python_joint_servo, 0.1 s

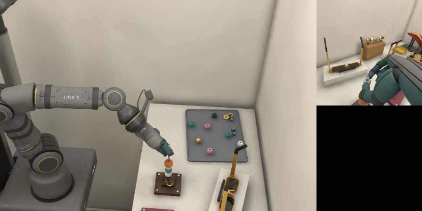R joints -29 -25 -24 119 -51 45 104, 465 -66 979, 56 21 -80, 42 -91 6, 5, tips 14 26 91, 15 49 92, 6 37 53. Torso joints 342. Base. Camera 489 -868 1824, -6 76 -65, 100 7 0
arm.servo_j([-0.503, -0.430, -0.420, 2.073, -0.891, 0.791, 1.813])
arm.gripper.move(0.005)
arm.move_thumb(0.014, 0.026, 0.091)
arm.move_index(0.015, 0.049, 0.092)
arm.move_middle(0.006, 0.037, 0.053)
torso.move(0.342)
base.move(0.000, 0.000, 0.000)

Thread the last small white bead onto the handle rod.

arm.servo_j([-0.455, -0.415, -0.408, 2.187, -0.965, 0.687, 1.920])
arm.gripper.move(0.000)
arm.move_thumb(0.016, 0.032, 0.088)
arm.move_index(0.017, 0.043, 0.088)
base.move(0.000, 0.000, -0.001)
